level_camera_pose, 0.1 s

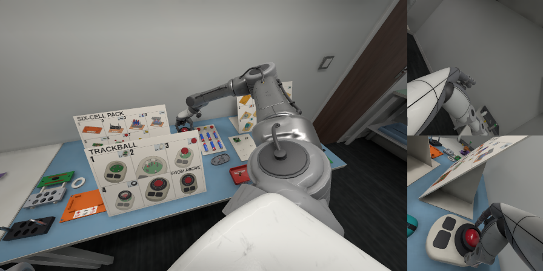R -123 580 668, 0 100 0, -100 0 6, 46, tips 12 8 134, 16 94 135, 7 47 80, -11 43 71. L -578 125 -99, -94 9 33, 34 0 94, 104, tips 9 10 133, 25 -112 135, 6 -113 135, -11 -113 131. Base. Head -46 43. Camera 638, 0 69 72, 100 0 0
R469645417500600500400500506046t500500500i500500500m500500500r500500500 L355531225406509533534500594104t500500500i500500500m500500500r500500500 B500500500 E500500

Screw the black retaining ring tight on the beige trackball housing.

R469645417501600500402500479046 E501500
